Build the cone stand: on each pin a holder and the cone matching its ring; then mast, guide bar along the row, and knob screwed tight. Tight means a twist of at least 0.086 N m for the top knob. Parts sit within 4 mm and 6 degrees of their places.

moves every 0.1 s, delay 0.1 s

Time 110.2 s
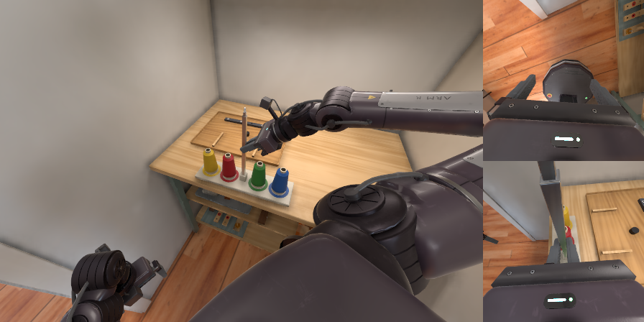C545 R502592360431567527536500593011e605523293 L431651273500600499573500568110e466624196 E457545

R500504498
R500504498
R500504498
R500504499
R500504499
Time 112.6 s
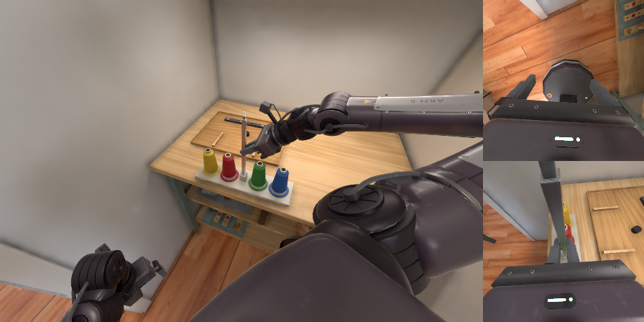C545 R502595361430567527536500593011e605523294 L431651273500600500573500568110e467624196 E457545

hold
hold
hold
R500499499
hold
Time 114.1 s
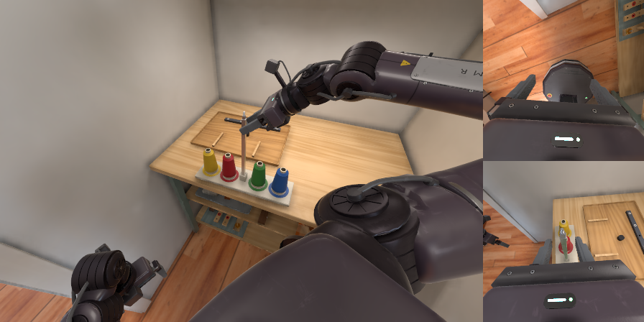C545 R504564360430567527536500593046e606519284 L431651273500600499573500568110e466624197 E457545

R502463498500500500500
R501475498
R500488499
hold
R499499498500500500500
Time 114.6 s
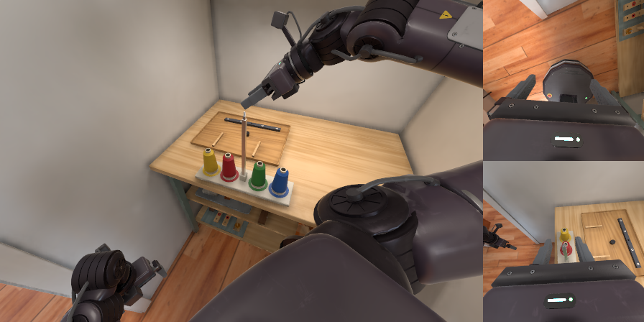C545 R504550360431567527536500593046e605517284 L431651274500600499573500568110e466624197 E457545

R500499498
hold
B499498502
B497490508
B494478518
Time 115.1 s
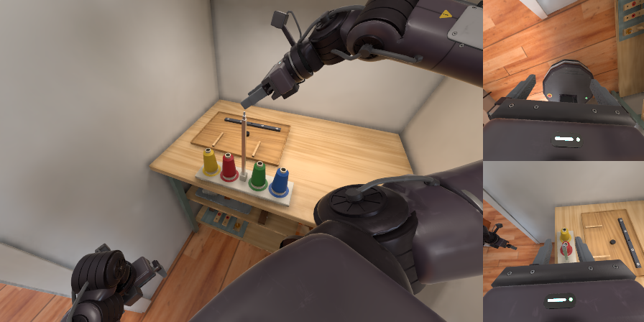C545 R504550360431567527536500593046e605517284 L431651274500600500573500568110e467624197 E457545

B491466528
B488456536
B486449540
B486447542
B487449542
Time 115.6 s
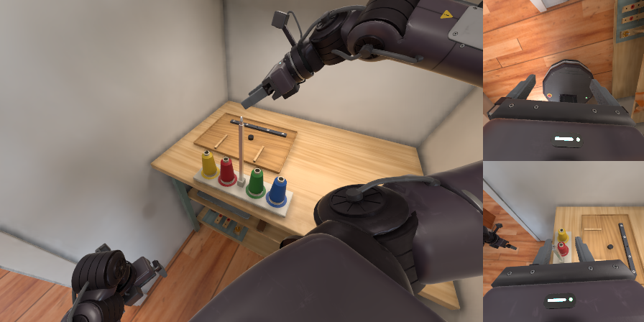C545 R505550360431567527536500593046e605517284 L432651274500600500573500568110e467624197 E457545

B488454538
B490462532
B493473523
B496485513
hold
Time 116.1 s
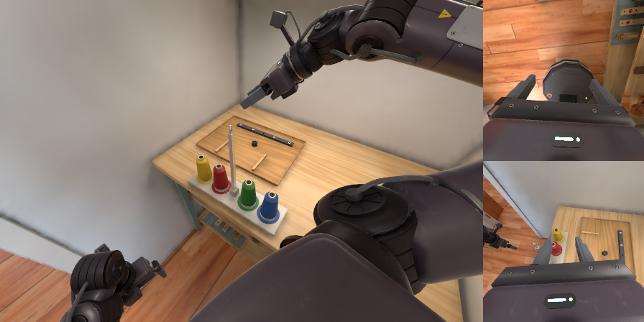C545 R504550360430567527536500593046e603517283 L430650273500600499573501568110e465624196 E457545

hold
hold
hold
hold
hold
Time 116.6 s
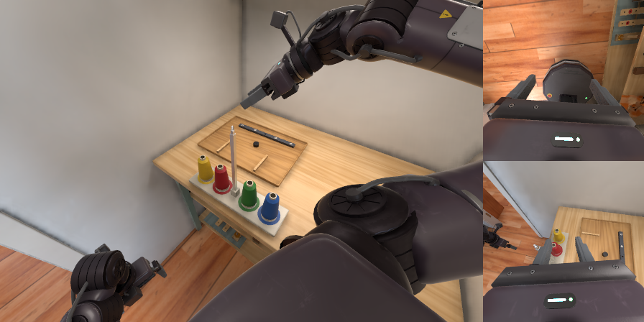C545 R504550360431567527536500593046e605517284 L432651274500600500573500568110e467624197 E457545

hold
hold
hold
hold
R504500510499501499500
